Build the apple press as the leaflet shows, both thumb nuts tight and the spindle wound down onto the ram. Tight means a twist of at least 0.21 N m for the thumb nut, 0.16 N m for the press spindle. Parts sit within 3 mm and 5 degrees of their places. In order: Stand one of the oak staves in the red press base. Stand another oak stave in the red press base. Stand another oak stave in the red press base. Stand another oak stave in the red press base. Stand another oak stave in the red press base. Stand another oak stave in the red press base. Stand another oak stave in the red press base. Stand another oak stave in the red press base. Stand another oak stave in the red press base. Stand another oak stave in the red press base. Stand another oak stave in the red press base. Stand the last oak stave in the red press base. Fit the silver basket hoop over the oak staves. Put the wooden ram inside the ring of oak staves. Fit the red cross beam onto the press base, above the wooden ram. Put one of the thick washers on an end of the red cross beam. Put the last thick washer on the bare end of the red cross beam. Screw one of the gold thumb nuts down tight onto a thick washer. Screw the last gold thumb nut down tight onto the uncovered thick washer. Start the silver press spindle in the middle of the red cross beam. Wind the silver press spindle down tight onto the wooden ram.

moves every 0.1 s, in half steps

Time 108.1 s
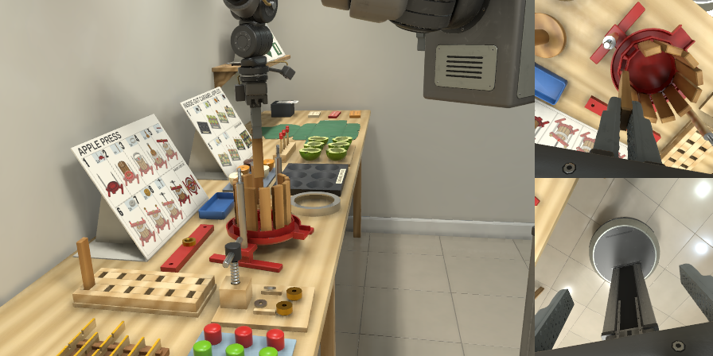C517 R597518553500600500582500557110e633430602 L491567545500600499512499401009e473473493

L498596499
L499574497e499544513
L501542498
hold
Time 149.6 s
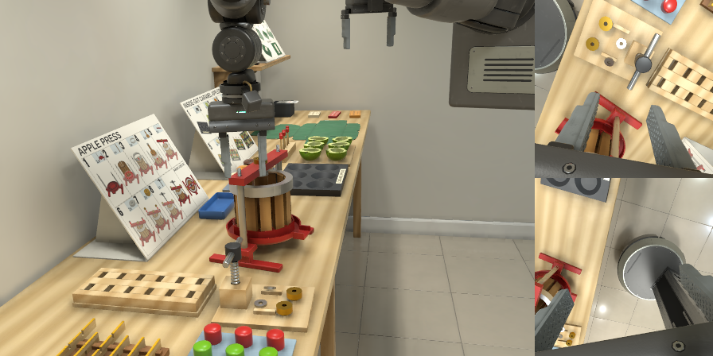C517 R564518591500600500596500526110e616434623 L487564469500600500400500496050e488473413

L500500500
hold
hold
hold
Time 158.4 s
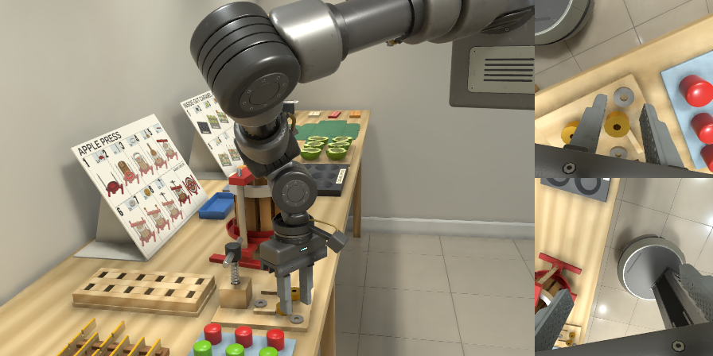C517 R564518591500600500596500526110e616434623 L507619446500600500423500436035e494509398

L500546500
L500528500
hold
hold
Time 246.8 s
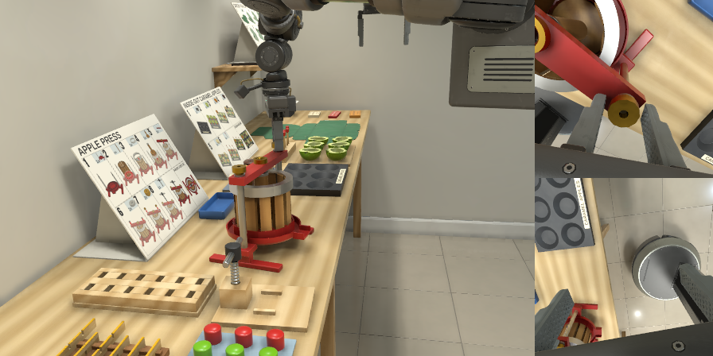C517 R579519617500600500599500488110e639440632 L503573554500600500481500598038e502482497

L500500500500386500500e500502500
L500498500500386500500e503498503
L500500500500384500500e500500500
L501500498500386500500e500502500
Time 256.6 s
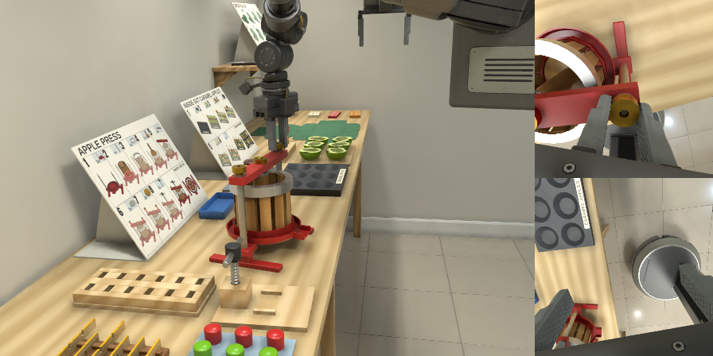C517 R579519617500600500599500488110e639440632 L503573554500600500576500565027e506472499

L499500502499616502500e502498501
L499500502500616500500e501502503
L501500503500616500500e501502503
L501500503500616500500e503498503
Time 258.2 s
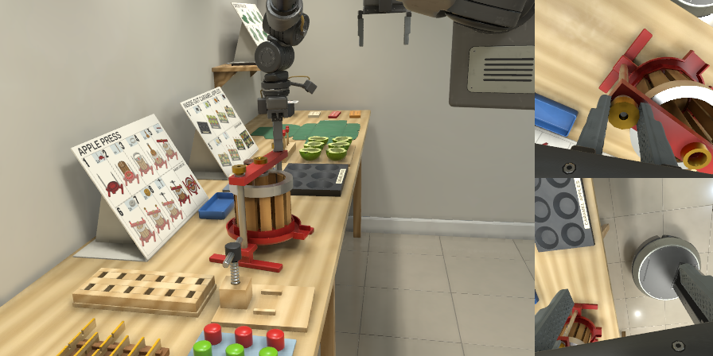C517 R579519617500600500599500488110e639440632 L503573554500600500499500400028e509469501

hold
hold
hold
L500500500500504500515
hold
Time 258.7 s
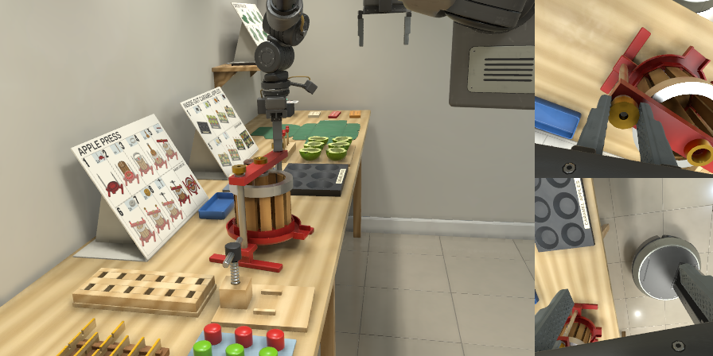C517 R579519617500600500599500488110e639440632 L503573554500600500497500400027e509468501

hold
hold
L500500500500500500500
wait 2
L501468498
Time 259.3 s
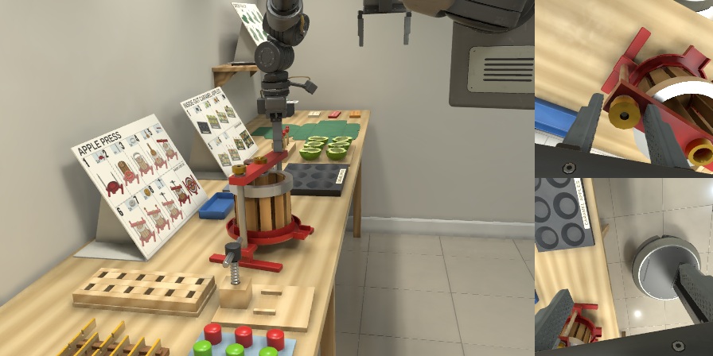C517 R579519617500600500599500488110e639440632 L503573554500600500496500400042e509468501

L499436497
L497408488500494500500
L495408472500484500500
L485436437500466500500
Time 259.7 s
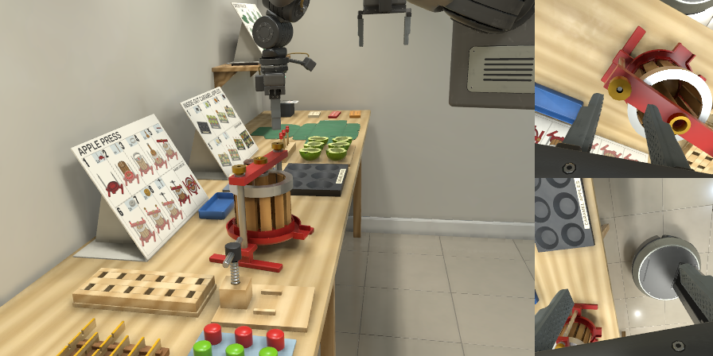C517 R579519617500600500599500488110e639440632 L502557552499600500500500400042e509456496

L477474407501452498500
L471504390501444498500
L469518389498440499500
L473524391498440499500
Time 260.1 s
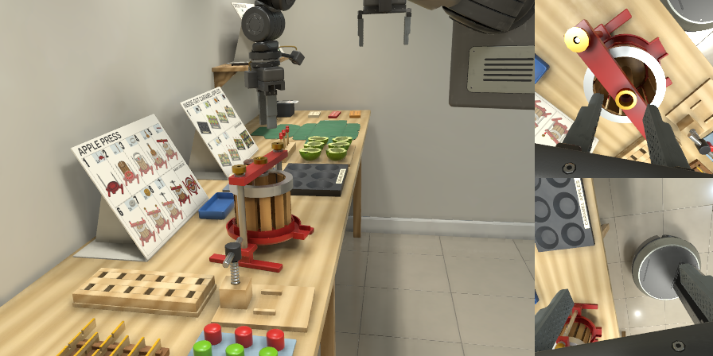C517 R579519617500600500599500488110e639440632 L497555531500600500538500407042e498454477

L476524392498442499500
L476524392500442500500e456530394
L475526391500442500500e461536392
L471528390500442500500
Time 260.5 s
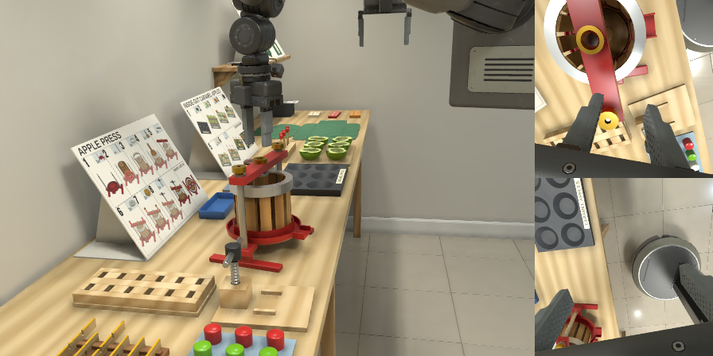C517 R579519617500600500599500488110e639440632 L492561509500600500573501431042e489459455

L473530391498444499500
L474532393498444499500e482544390
L475536396500444500500
L474542398500444500500
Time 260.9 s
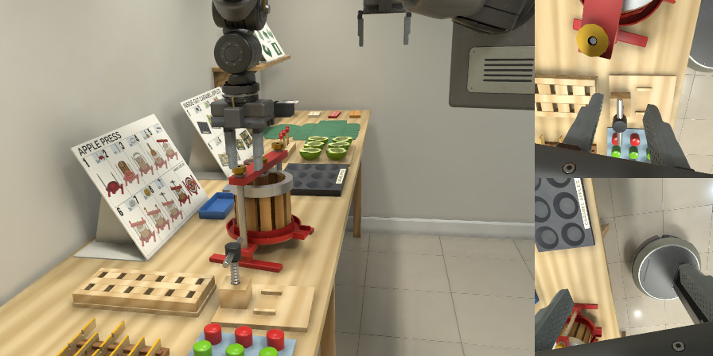C517 R579519617500600500599500488110e639440632 L486567486500600500594500466042e486468433

L475550400500446500500e502552403
L477562407500452500500e505566413
L480572420498458499500e506566431
L486572446499470502500e505558459
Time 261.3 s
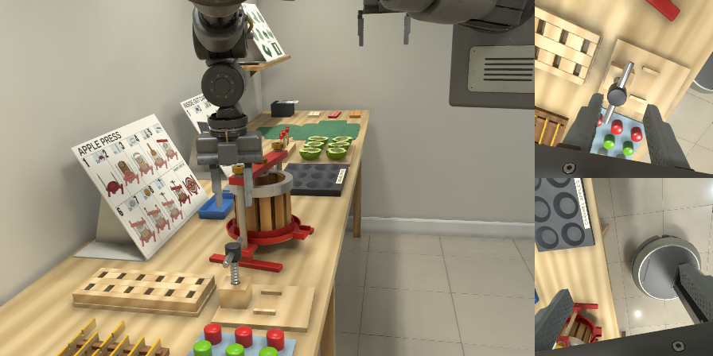C517 R579518617500600500599500488110e639440632 L481580467501600500600499500042e486480415

L493564471499484502500e502556475
L498538488500494500500e501538487
Le501516494
L500502500
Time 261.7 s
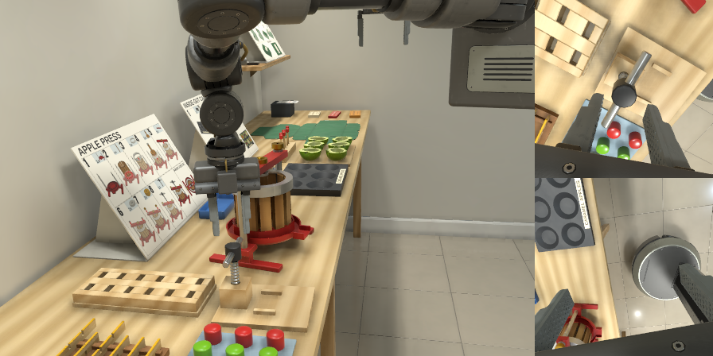C517 R579519617500600500599500488110e639439632 L480589463500600500600500508042e487488411

hold
hold
L500520500
L502542501
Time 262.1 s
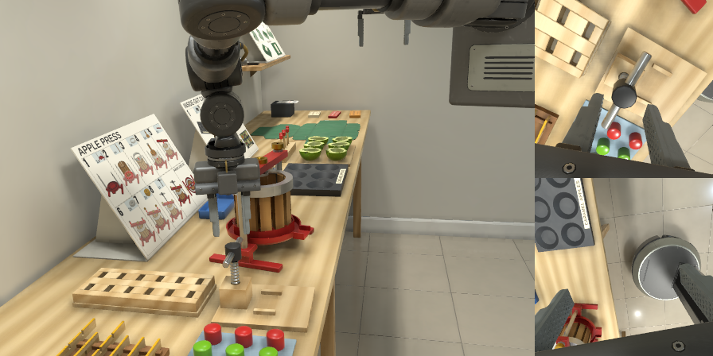C517 R579519617500600500599500488110e638439632 L480589463500600500600500508042e486489412

L502552501
L500548500
L500528500
L500510500
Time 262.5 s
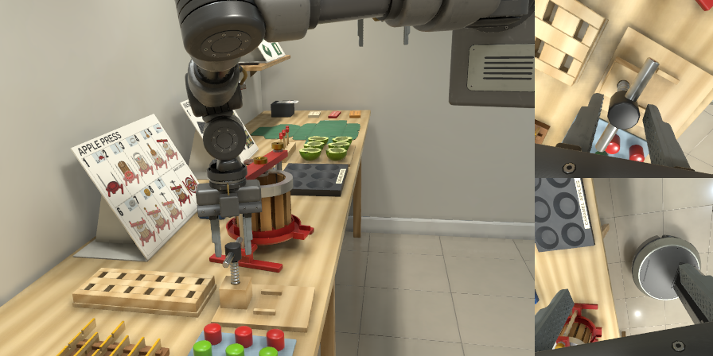C517 R579519617500600500599500488110e639439632 L480599463501600500600499508042e486495414

hold
L500498500499500502460
L500498500499500502460
L500500500500500500460
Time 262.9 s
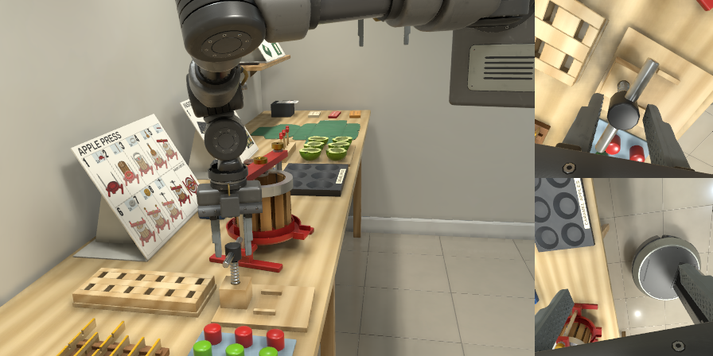C517 R579519617500600500599500488110e639439632 L480599463500600500600500508039e486495414

L500500500500500500461
hold
hold
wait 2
L500472500
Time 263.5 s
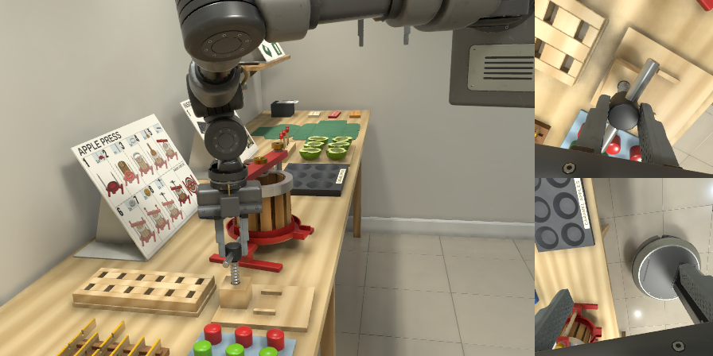C517 R579519617500600500599500488110e639439632 L480599463500600500600500508029e486495414

L500440500
L500410500
L504394502e508436482
L502386510500492500500e508432491
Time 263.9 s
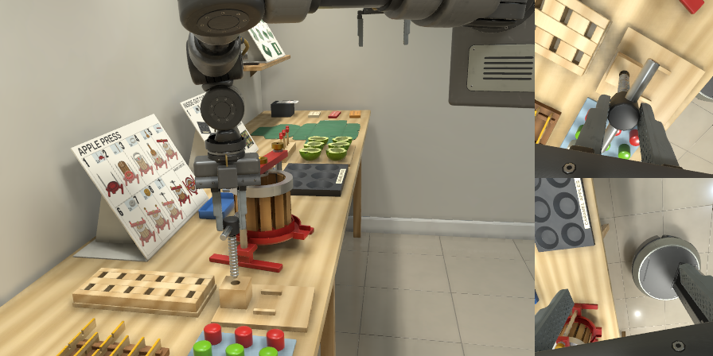C517 R579519617500600500599500488110e639439632 L480583463499600500600500508029e487485410

L505390519500480500500e507434503
L506398537501464498500e503436523
L508406551501450498500e502428542
L512416564498438499500e499430558
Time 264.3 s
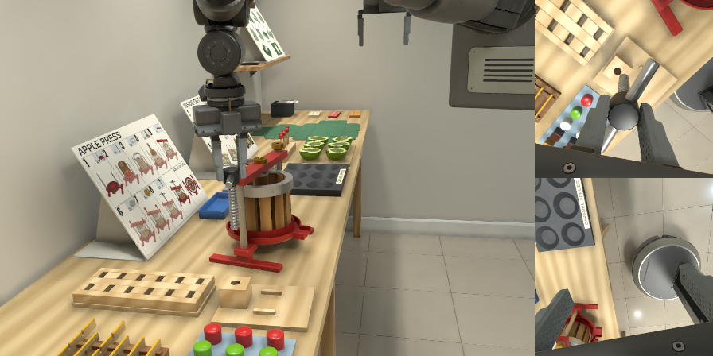C517 R579518617500600500599500488110e639440632 L481562470500600501595500531029e488471414

L514428569498432499500e501436564
L513440571500430500500e504442567
L512448568500430500500e504454562
L514454569500430500500e502468562
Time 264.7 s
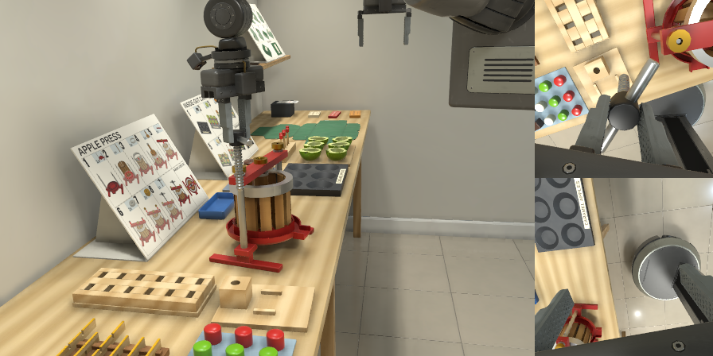C517 R579519617500600500599500488110e639440632 L484549484500600500569500573029e489460427

L513460566500430500500e506466561
L512462568500430500500e512460564
L514462569500430500500e512466564
L514462569500432500500e511478561
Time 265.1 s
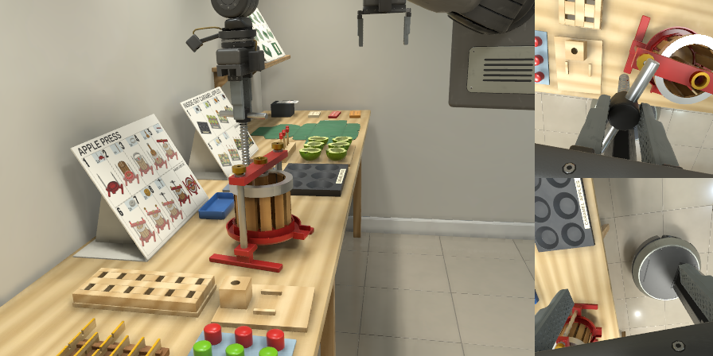C517 R579519617500600500599500488110e639440632 L487542498500600500525500597029e490453440

L514464569502432501500e516474564
L512468568502430501500e521470563
L513472566500430500500e518478564
L513478566500432500500e516492565
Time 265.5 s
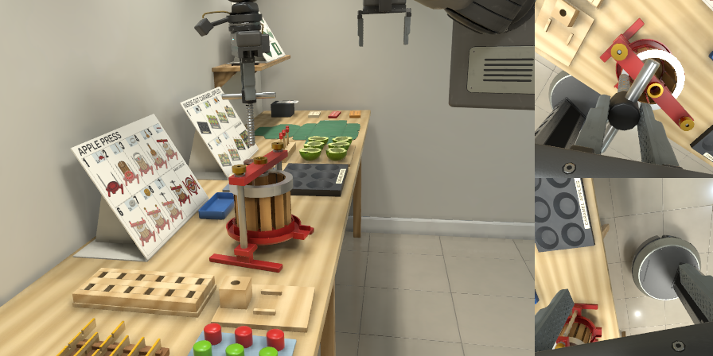C517 R579518617500600500599500488110e639440632 L489535513500600500476500597029e494448453

L514486569500432500500e517494566
L513504566500432500500e519498567
L512522564500434500500e512514564
L510542543500454500500
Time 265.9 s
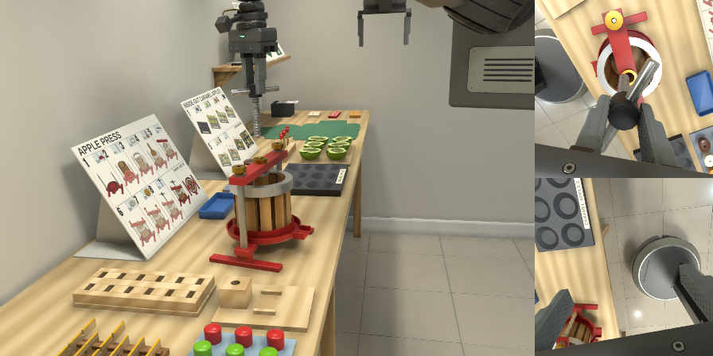C517 R579519617500600500599500488110e639440632 L492536527500600500433500574029e497448467

L505550524502474501500
L499534506
L498512499
hold
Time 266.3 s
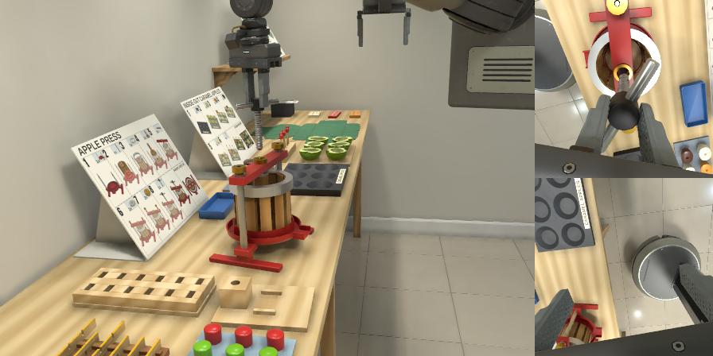C517 R579519617500600500599500488110e639440632 L492543530500600500425500566029e496454471

hold
hold
hold
L501506498
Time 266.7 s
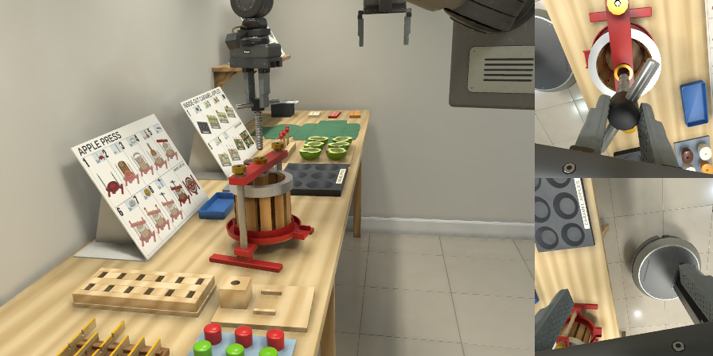C517 R579519617500600500599500488110e639440632 L493543530500600500425500566029e496454471

L501514498
L501518498
L500516500
L502516501
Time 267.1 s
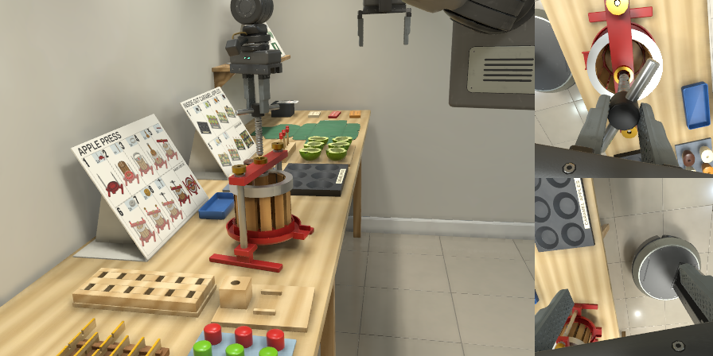C517 R579519617500600500599500488110e639440632 L493546530500600501425500566029e495456471

L503516499
L501510498
hold
hold
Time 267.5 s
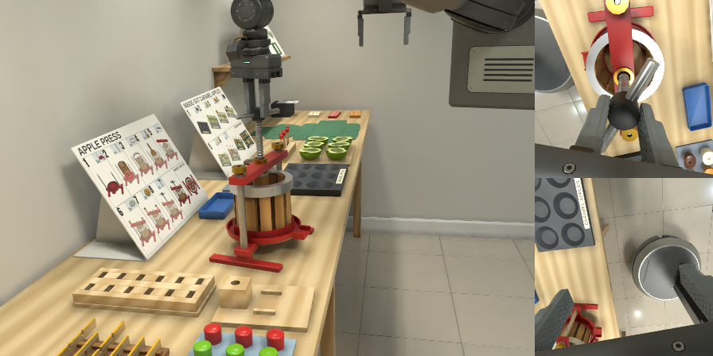C517 R579519617500600500599500488110e639440632 L493548530500600501425500566029e494457471

hold
L500504500500546500500
L500504500499590502500e511482509
L500504500499614502500
